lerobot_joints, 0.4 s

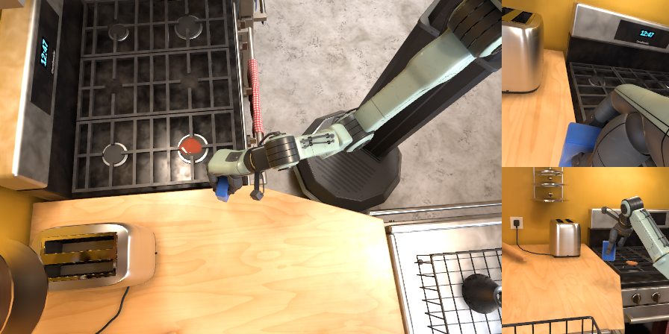R joints 20 27 108 -19 -97 53, 665 -256 96, 34 10 -93, 26 -97 0, 5, tips 18 37 148, 31 60 150, 7 62 150, -14 51 68. Torso joints 649. Camera 755 -66 1009, -20 -18 -96, -65 76 0
{"j1.pos": 19.8, "j2.pos": 26.8, "j3.pos": 108.4, "j4.pos": -19.4, "j5.pos": -97.2, "j6.pos": 53.1, "grip.pos": 4, "thumb_x.pos": 18.4, "thumb_y.pos": 37.1, "thumb_z.pos": 148.2, "index_x.pos": 31.3, "index_y.pos": 60.3, "index_z.pos": 150.2, "middle_x.pos": 7.0, "middle_y.pos": 62.1, "middle_z.pos": 150.2, "ring_x.pos": -13.7, "ring_y.pos": 50.7, "ring_z.pos": 67.6, "t1.pos": 649.3}

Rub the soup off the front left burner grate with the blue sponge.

{"j1.pos": 27.6, "j2.pos": 27.0, "j3.pos": 108.1, "j4.pos": -22.5, "j5.pos": -98.3, "j6.pos": 56.2, "grip.pos": 0, "thumb_x.pos": 21.4, "thumb_y.pos": 59.1, "thumb_z.pos": 142.2, "index_x.pos": 27.5, "index_y.pos": 48.6, "index_z.pos": 145.5, "middle_x.pos": 6.8, "middle_y.pos": 52.1, "middle_z.pos": 144.8, "ring_x.pos": -14.2, "ring_y.pos": 51.6, "ring_z.pos": 67.2, "t1.pos": 649.3}
